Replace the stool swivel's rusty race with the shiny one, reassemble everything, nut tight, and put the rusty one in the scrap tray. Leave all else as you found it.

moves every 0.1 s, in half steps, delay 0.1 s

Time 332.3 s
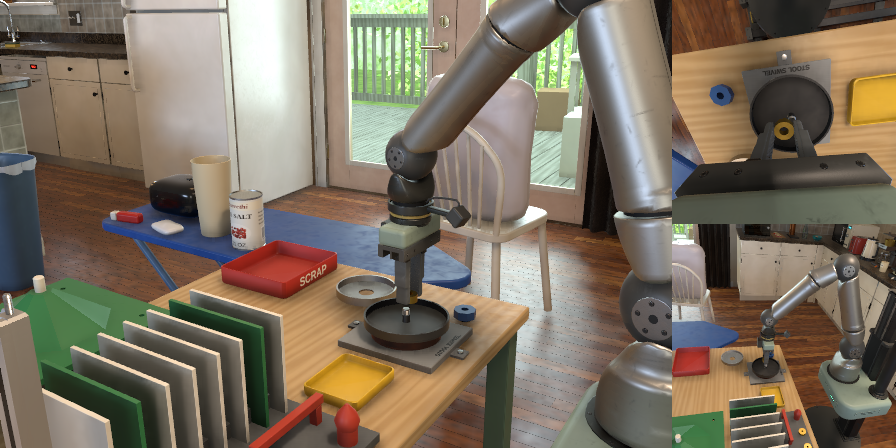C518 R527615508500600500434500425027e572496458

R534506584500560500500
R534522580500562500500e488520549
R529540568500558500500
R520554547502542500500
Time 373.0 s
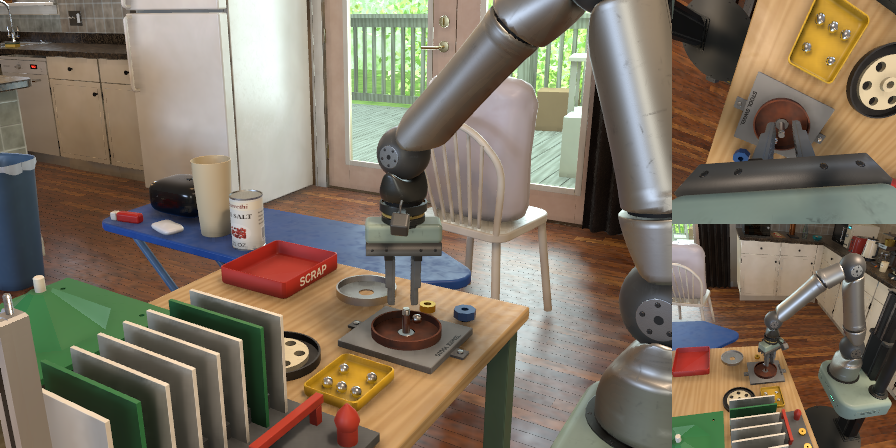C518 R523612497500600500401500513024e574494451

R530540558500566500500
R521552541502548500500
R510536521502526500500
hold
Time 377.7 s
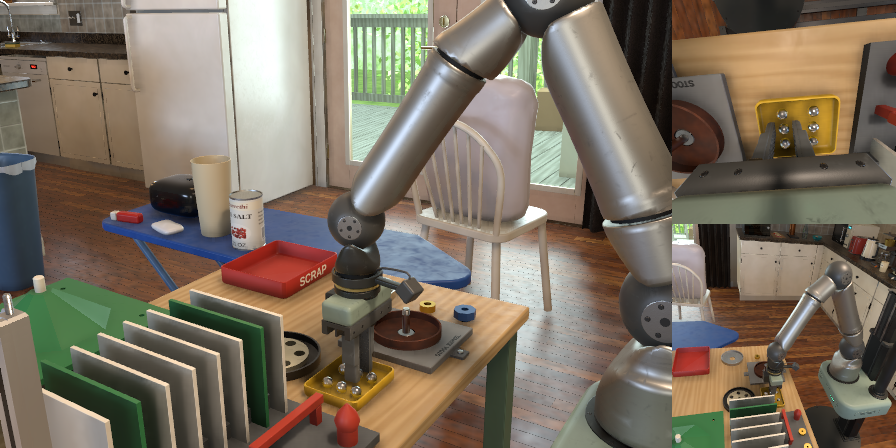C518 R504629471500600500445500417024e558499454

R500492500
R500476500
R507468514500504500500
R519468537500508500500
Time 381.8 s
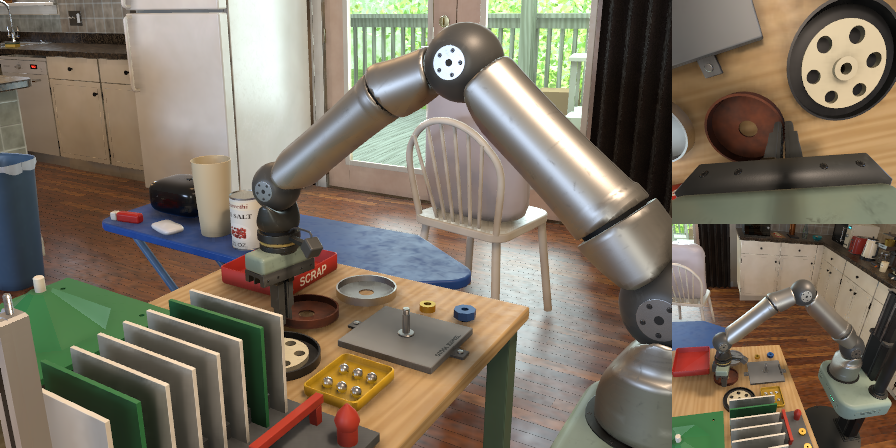C518 R474630514500600500430500428003e539521477

hold
hold
hold
R500500500500500500521
hold
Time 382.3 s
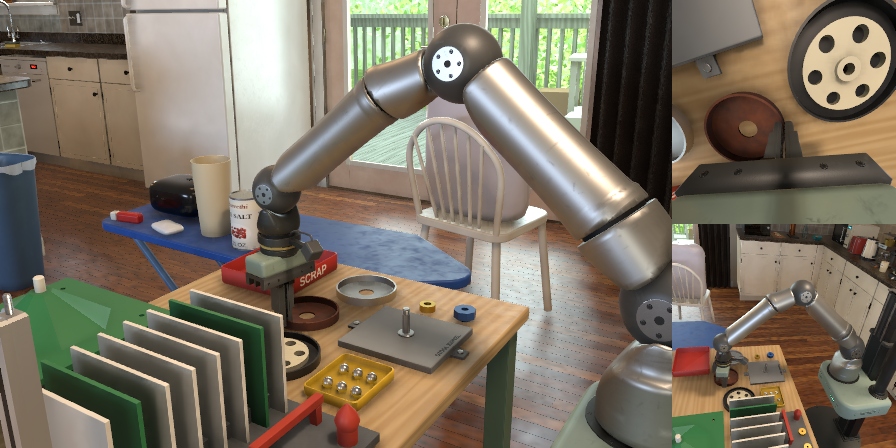C518 R474630514500600500430500428003e539521477

hold
hold
R500492500
R500478500
R513464509500494500500
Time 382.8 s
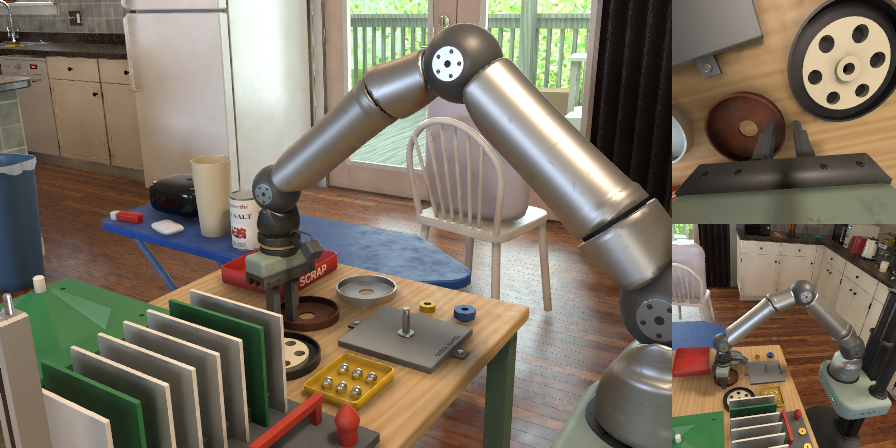C518 R474629514500600500430500428024e540520476

R538458525500486500500
R561466540500480500500
R574480549500474500500
R580494554500470500500
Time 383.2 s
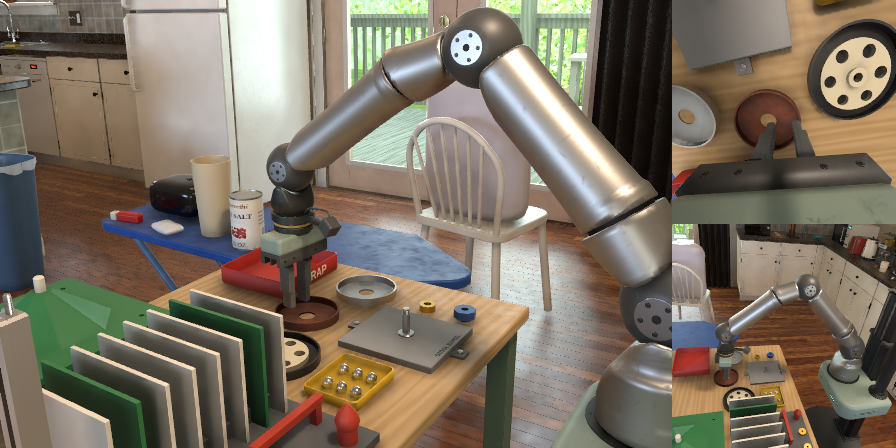C518 R481621519500600500437500422024e546515477

R584500556500468500500
R578510552500470500500
R563524543500476498500
R542526529500484498500
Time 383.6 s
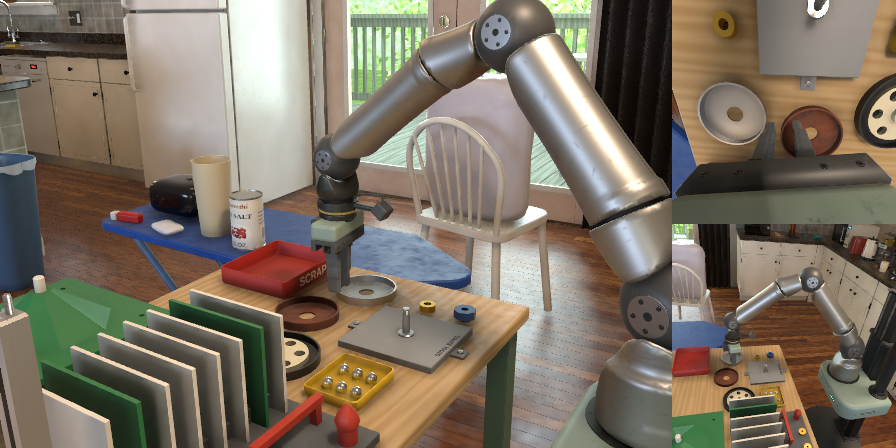C518 R499621531499600500457500410024e557512482

R519512513
hold
hold
R500500500
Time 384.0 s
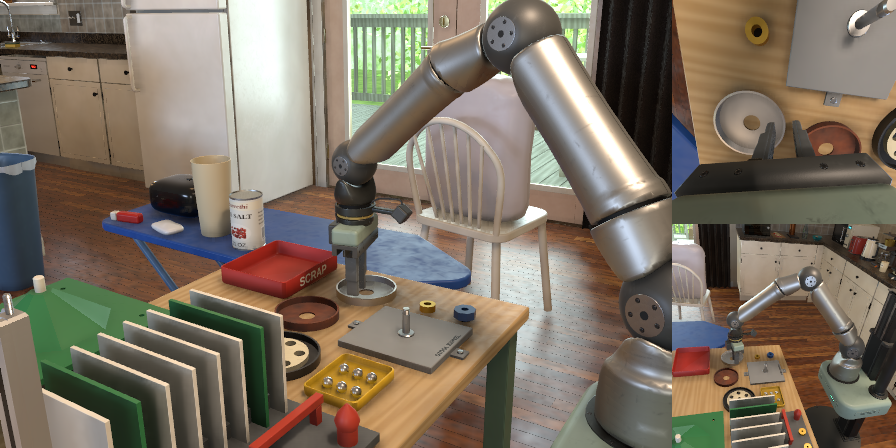C518 R505624535500600500464500407024e559513485

R500506500
R500516500
R500524500
R500524500
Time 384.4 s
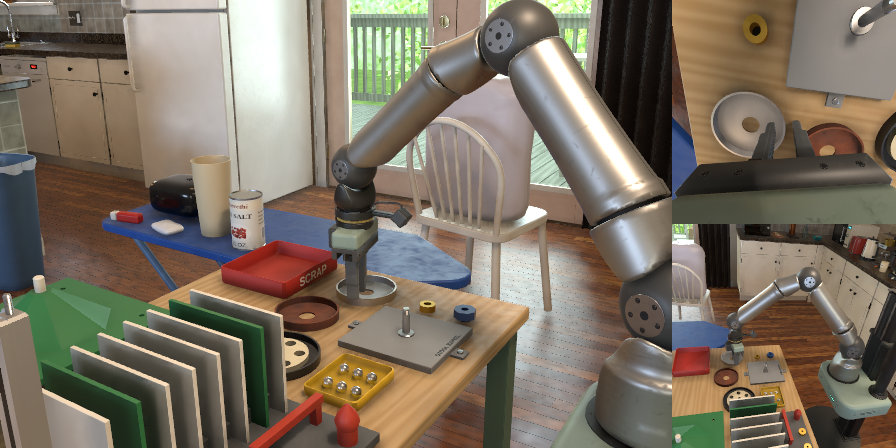C518 R505628535500600500464500407024e558514486

R500518498
R500510498
hold
hold
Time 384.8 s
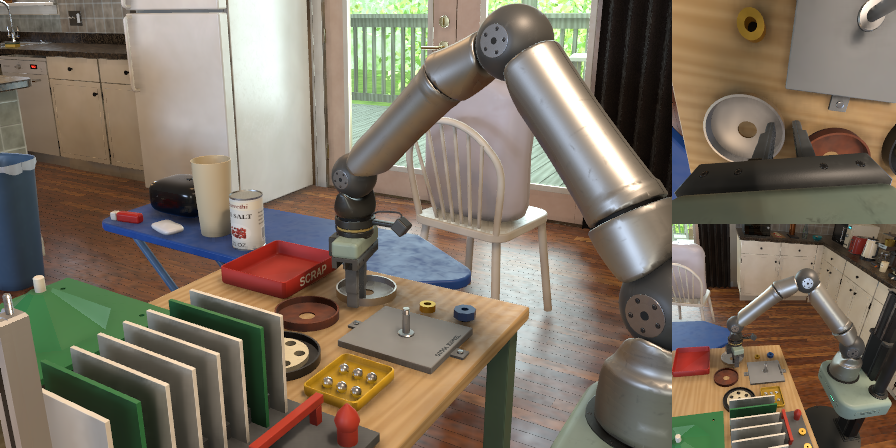C518 R505630535500600500464500407024e558515487

hold
R500498500500500500476
hold
R500500500
hold
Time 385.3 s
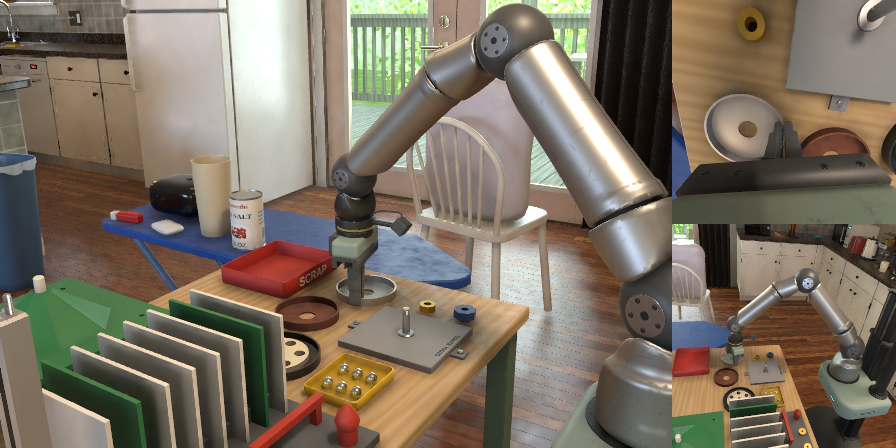C518 R505630535500600500464500407004e558515487

R500492500
R500474500
R503450492
R508430475
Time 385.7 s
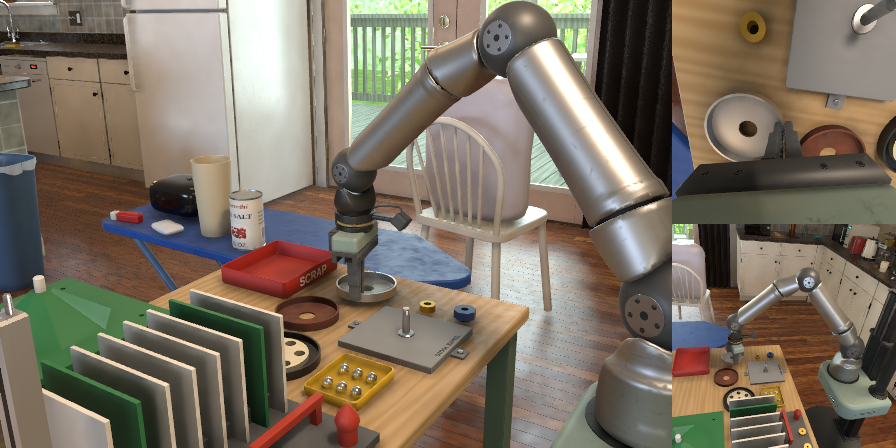C518 R505625534500600500464500407004e559513485

R514432451
R522452424
R529476406
R531490401
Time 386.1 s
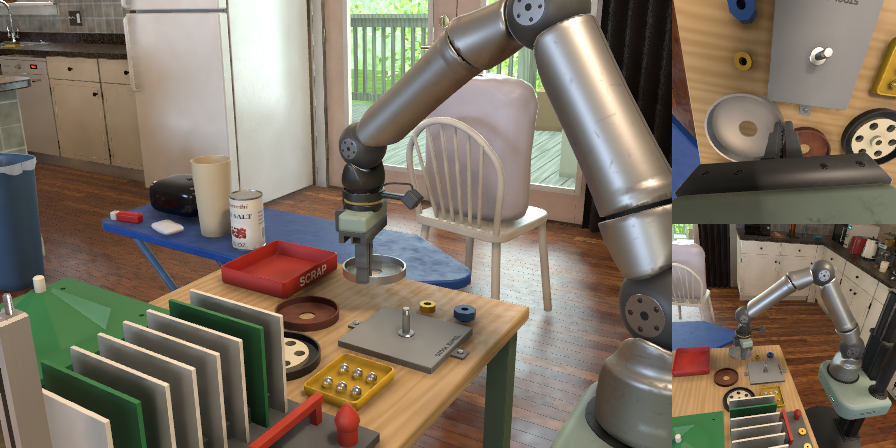C518 R510614519500600500464500407004e566502471

R533496401
R533498399
R531498403
R528498414
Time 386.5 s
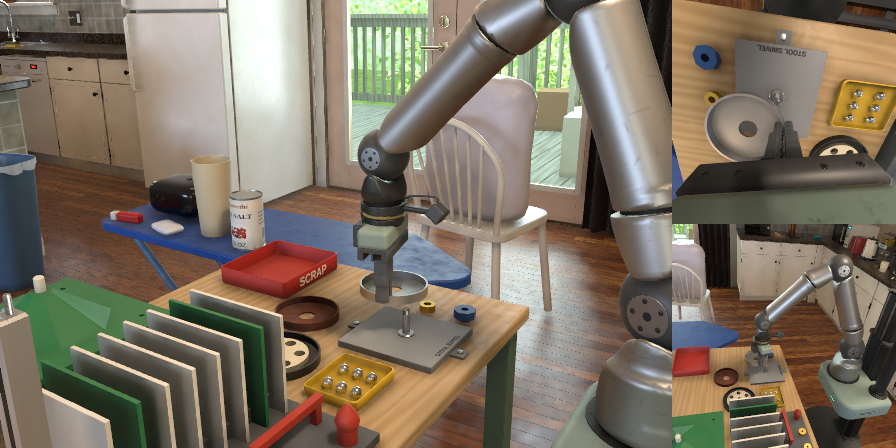C518 R516614499500600500464500407004e571497461

R520506438
R508518473
R502528494
R500530500
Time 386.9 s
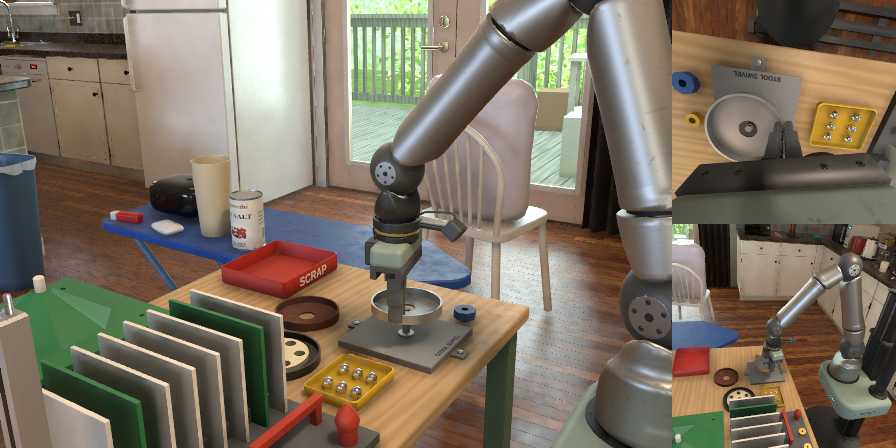C518 R519618488500600500464500407004e573495455

R500528502
R500528502
R500520500
R500508500
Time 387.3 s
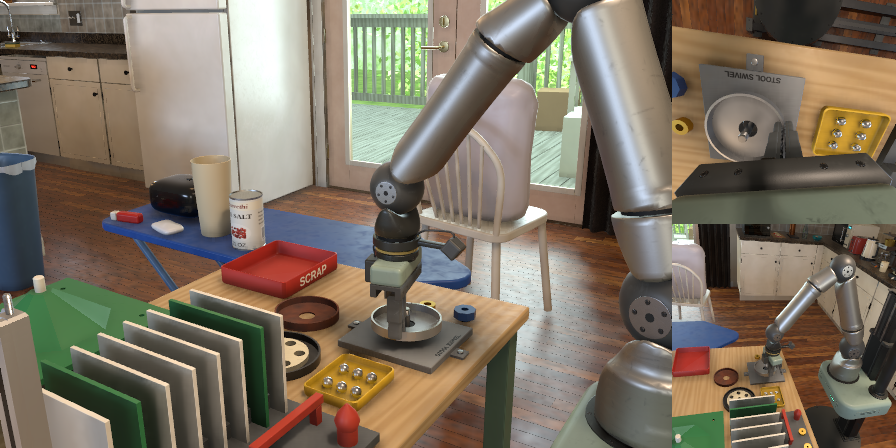C518 R519624489500600500464500407004e571496458

hold
R500498500
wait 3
R500500502
R500504502
R500506500
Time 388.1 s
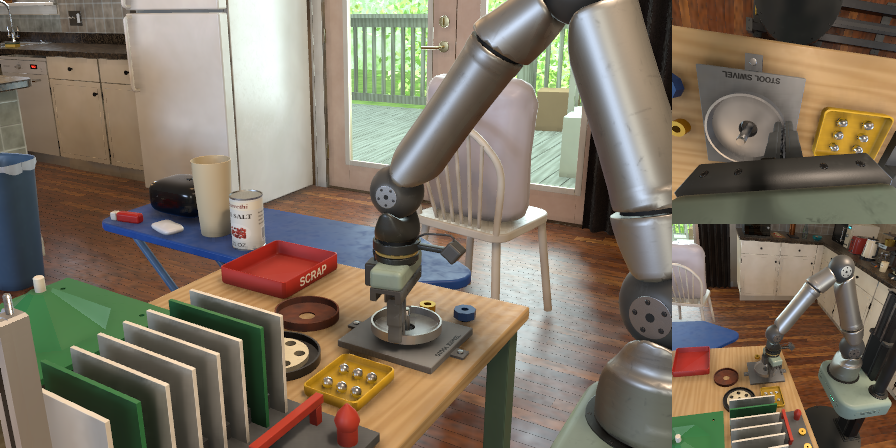C518 R519625489500600500464500407004e569497459

R502506498
R502508500
R500508500
R500504500
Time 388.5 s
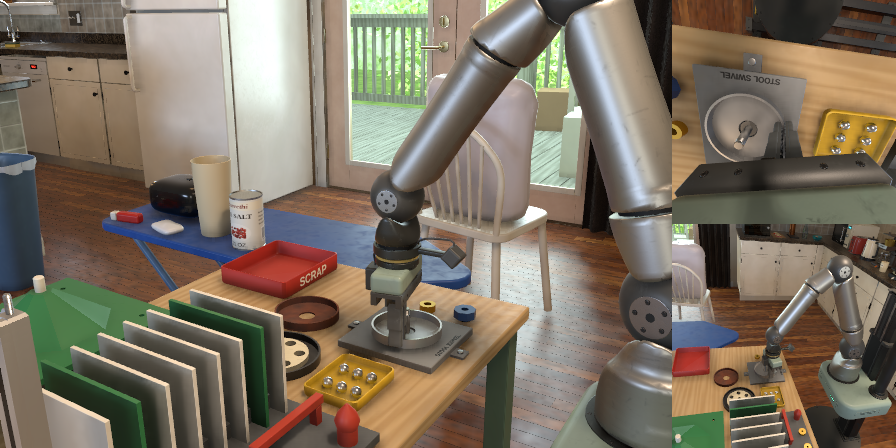C518 R519627489500600500464500407004e568497460

hold
hold
R500502500500500500533
hold
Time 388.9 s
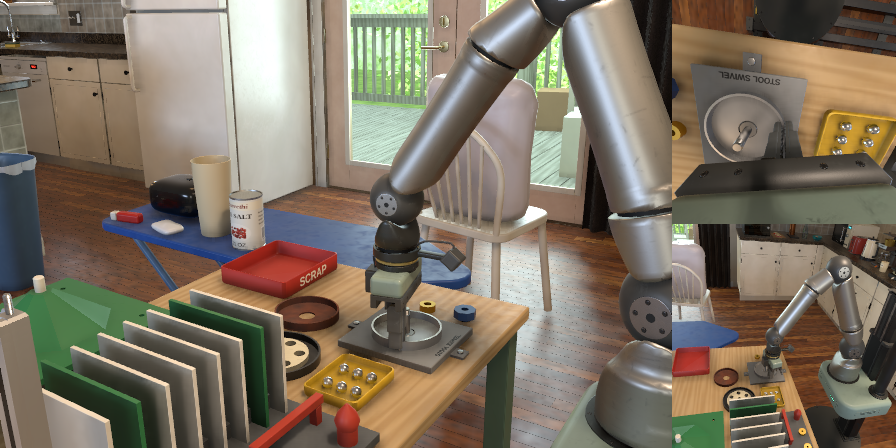C518 R519627488500600500464500407004e568497460

hold
hold
R500492500
R500476500
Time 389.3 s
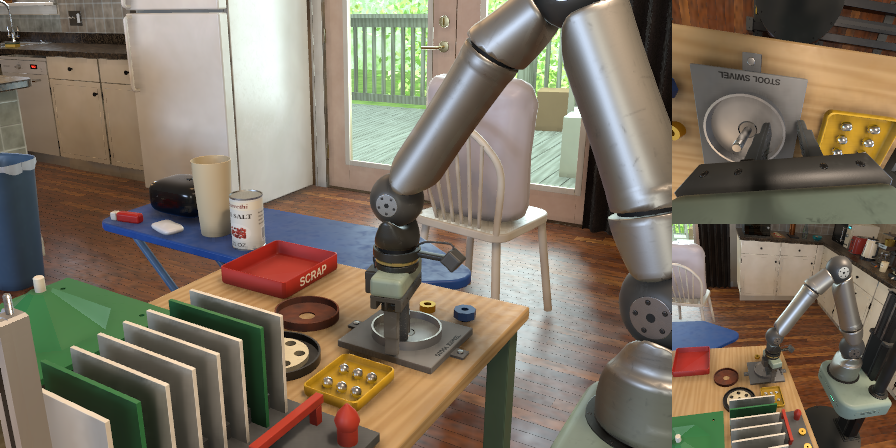C518 R519627488500600500464500407037e568497460

R484462501500506500500
R458456499500518500500
R432462499500530500500
R414478498500538500500
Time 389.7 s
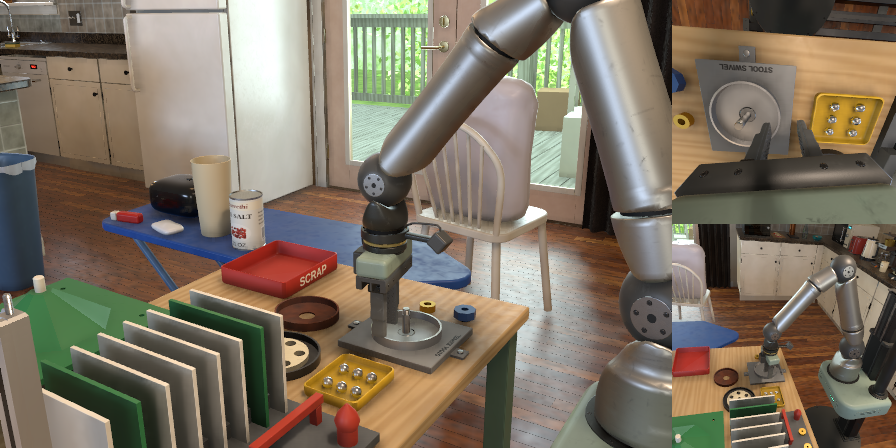C518 R513619489500600500455500411037e570496457

R402492497500544500500
R400498497500546500500e441530522
R400502497500546502500e439534521
R402508499500546502500e433536513
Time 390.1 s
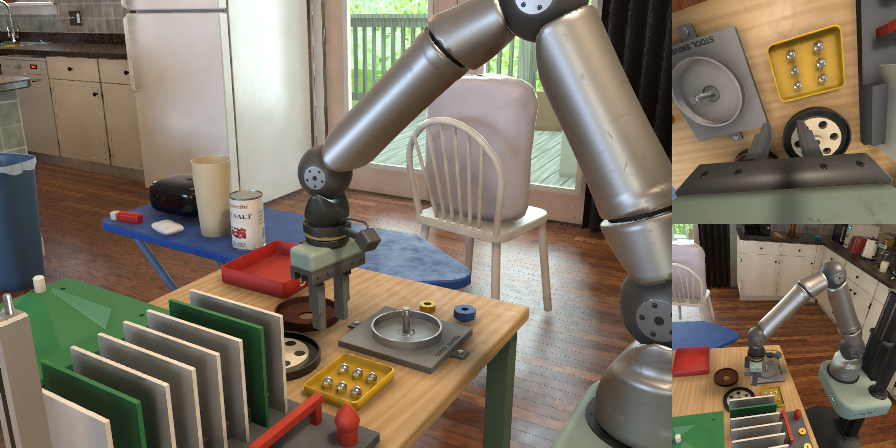C518 R492617488501600500428501431037e559501460

R414520498500542500500
R432538499500534500500
R456538499500520502500
R482520499500508502500
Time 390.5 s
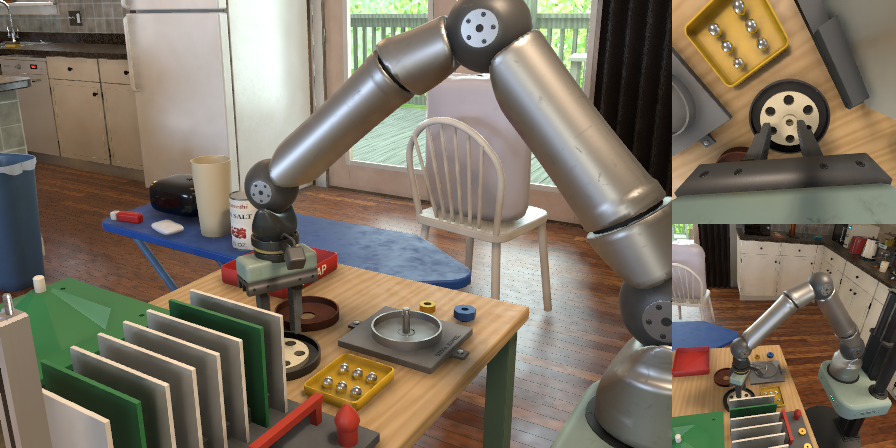C518 R474623488501600500411501454037e544510463

hold
hold
hold
R500506500
R500514500
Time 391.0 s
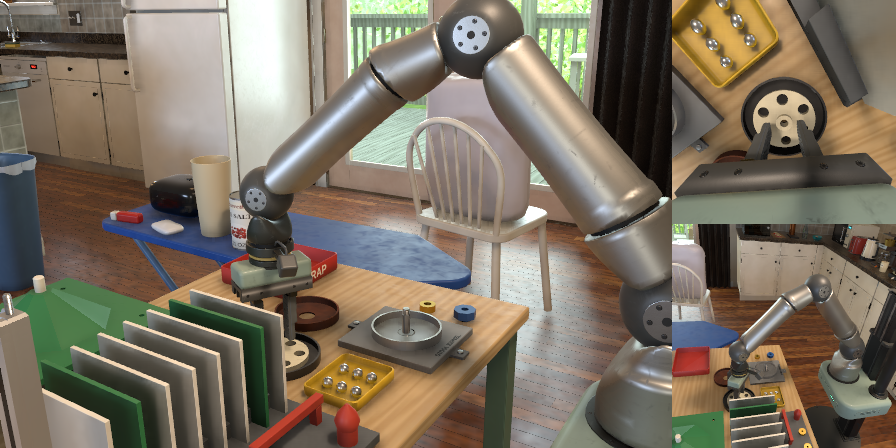C518 R473624488500600500410500455037e542511463

R500520500
R502518500
R502510500
hold
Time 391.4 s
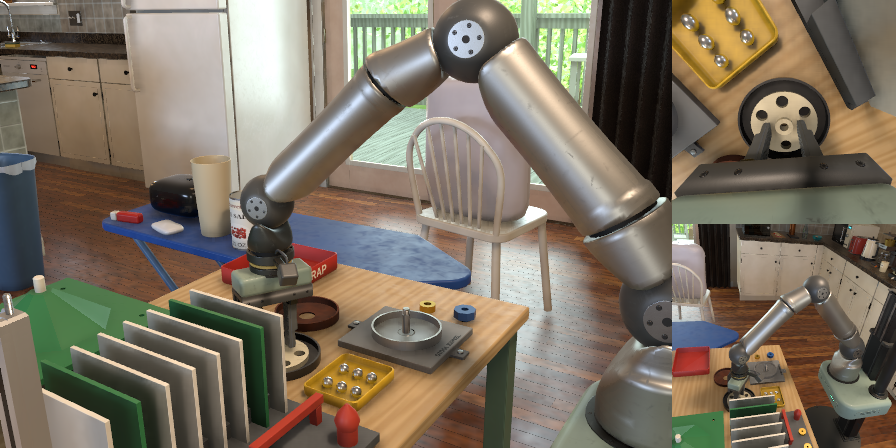C518 R473627488500600500411500455037e540513464

hold
R500500500500500500464
hold
hold
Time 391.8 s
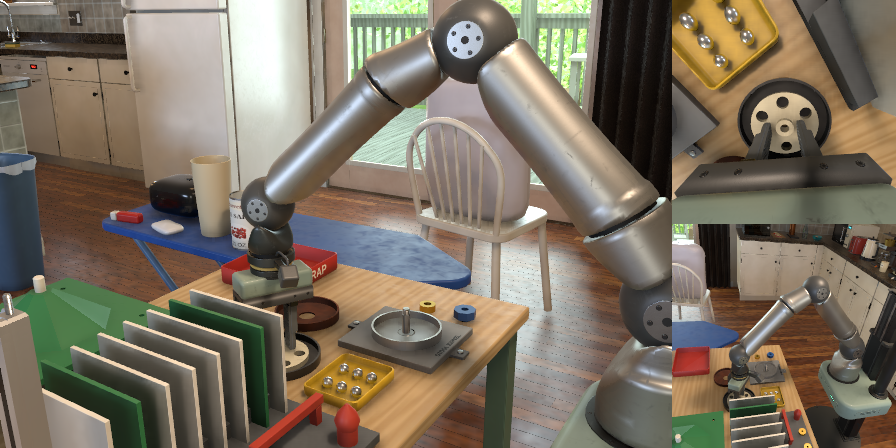C518 R473628488500600500411500455024e540513464

hold
R500492500
R500474500
R506452502
R516434505
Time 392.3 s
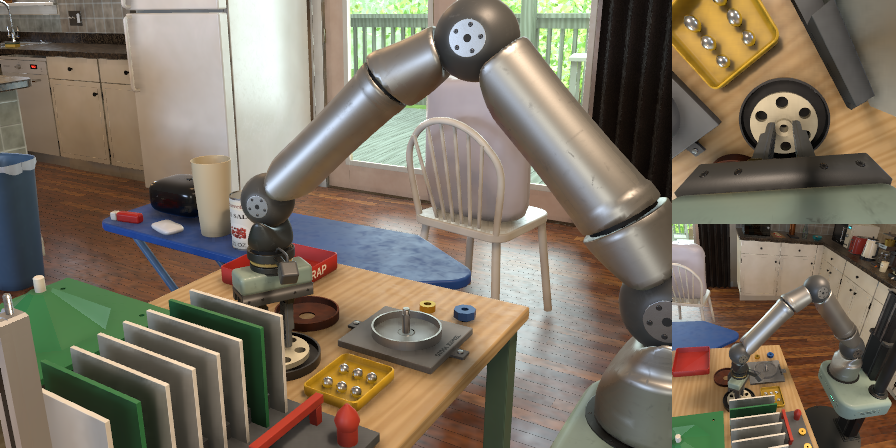C518 R473625488500600500411500455024e541512463

R537434509
R563448515
R582468522
R588486526
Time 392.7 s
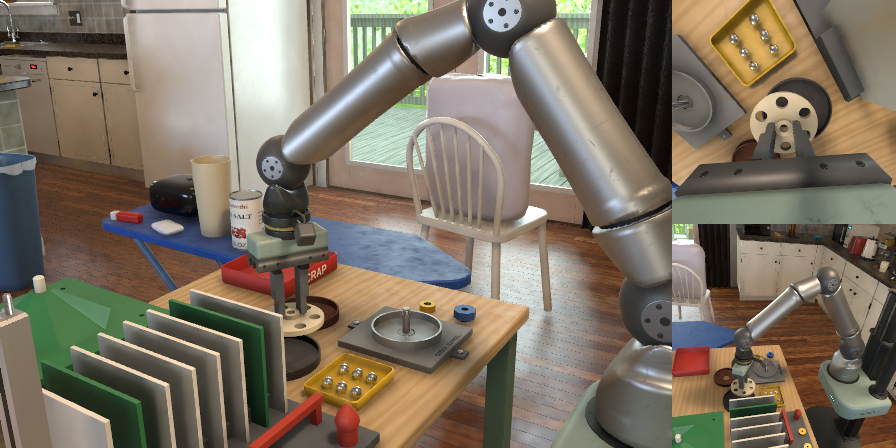C518 R482612490500600500411500455024e552504460

R590496525
R592498523
R592498523
R592500525
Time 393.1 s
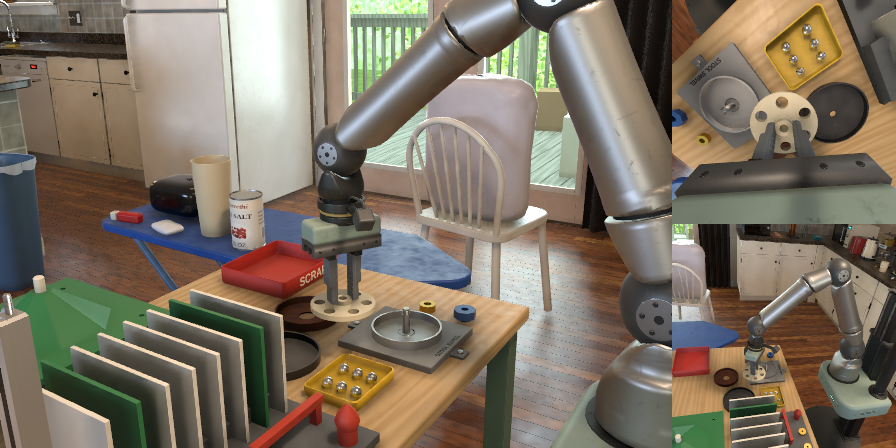C518 R502610495500600500411500455024e564498457

R588500524
R580500522
R557506516
R525518506
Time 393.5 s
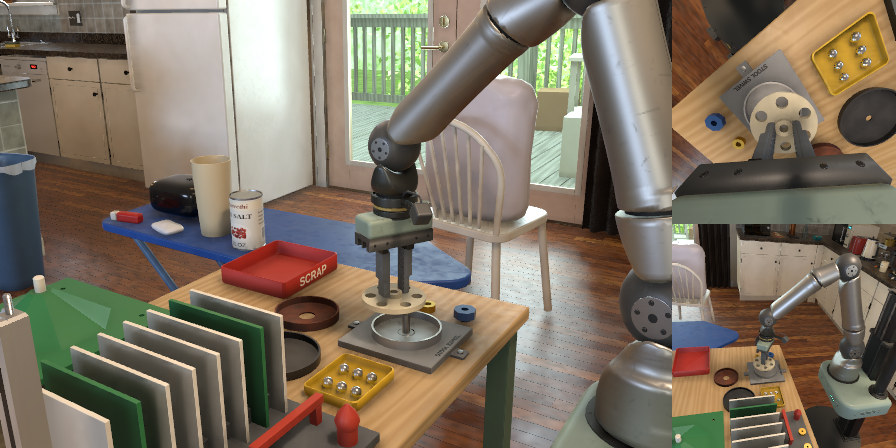C518 R523610501500600500410500455024e575494454

R504518500
R500510500
hold
hold
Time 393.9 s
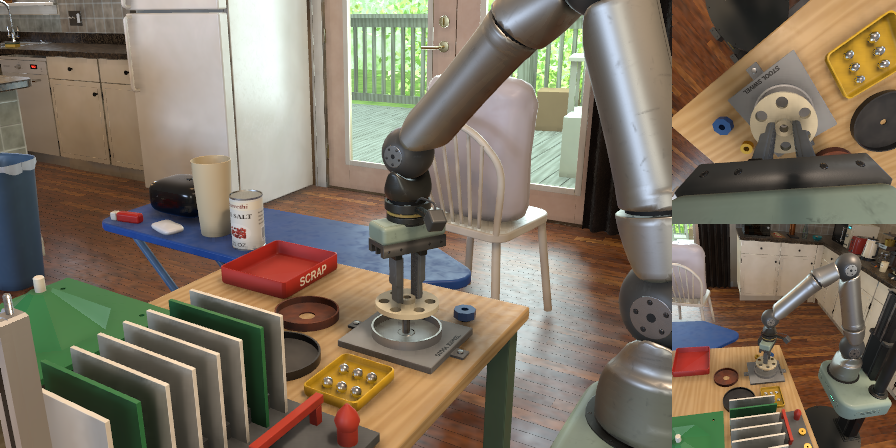C518 R524613501500600500411500455024e574494455

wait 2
R498502500
R498504500
R500508500
R500510500
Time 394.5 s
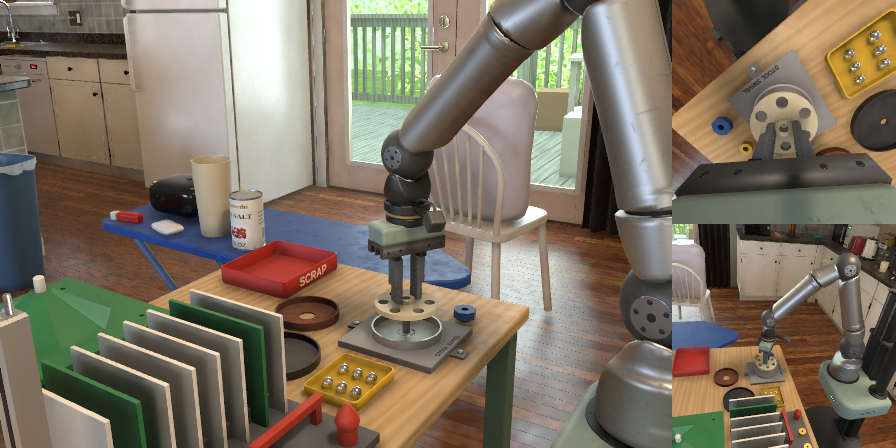C518 R524614501500600500411500455024e574495456

R500510500
R500510500
R500510500
R500508500
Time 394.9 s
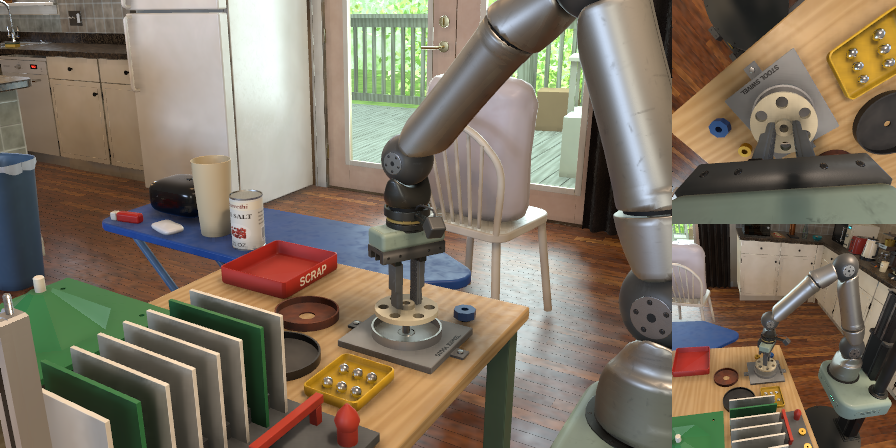C518 R524616501500600500411500455024e572495457

R500508500
R500510500
R500510500
R500510500
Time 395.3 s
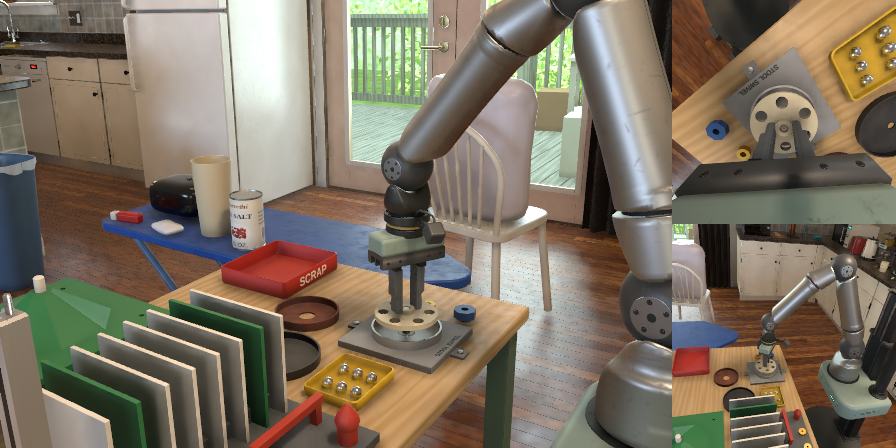C518 R524618501500600500411500455024e571496458

R500510500
R500510500
R500510500
R500510500
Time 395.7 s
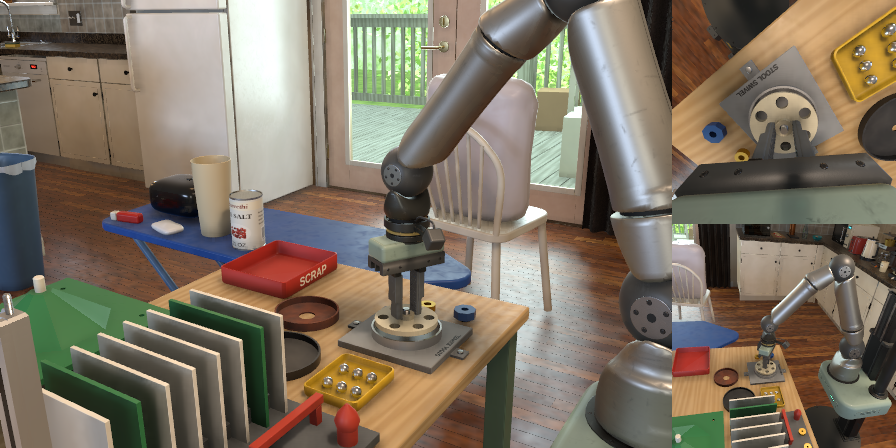C518 R524620501500600500411500455024e570496459

R500508500
R500510500
R500510500
R500510500
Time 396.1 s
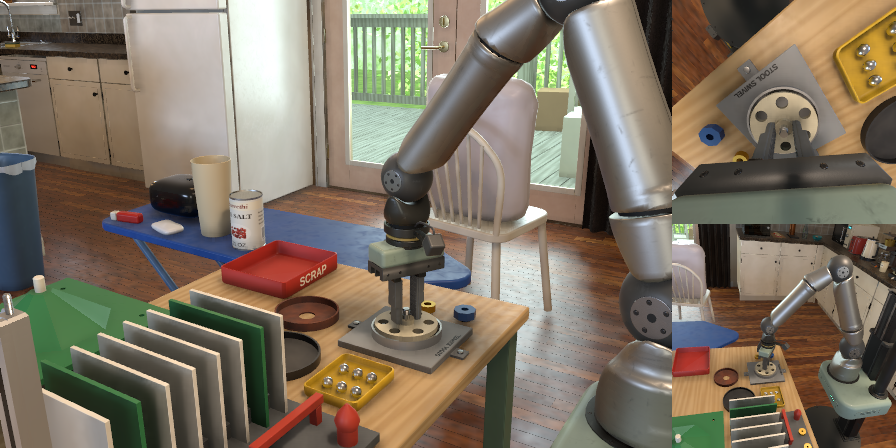C518 R524623501500600500411500455024e569497460

R500510500
R500508500
hold
hold
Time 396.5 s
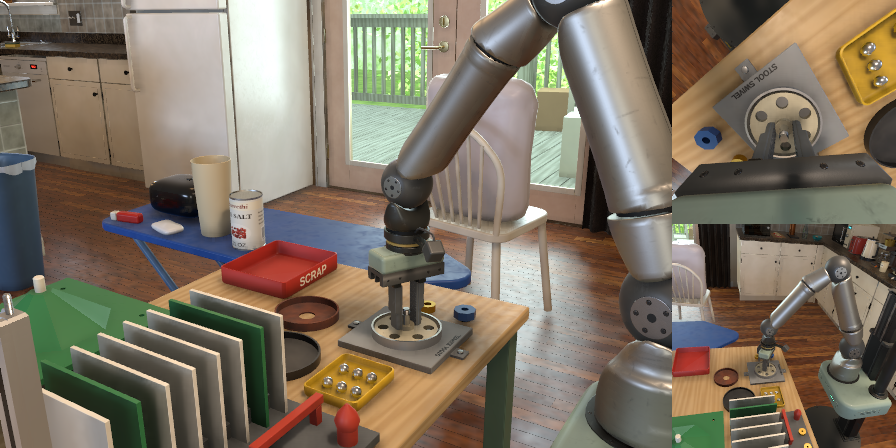C518 R524625501500600500411500455024e568498461

R500502500500500500510
R500502500500500500507
hold
hold
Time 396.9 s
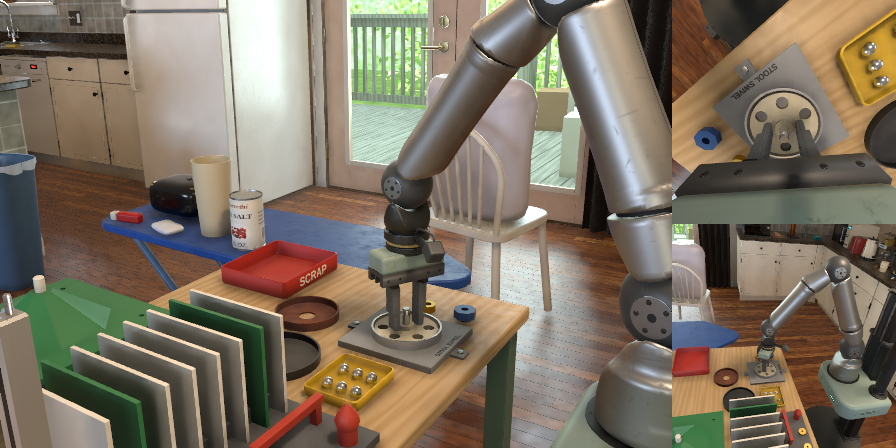C518 R524625501500600500411500455031e568498462

R500490500
R500472500
R500462500
R500460500
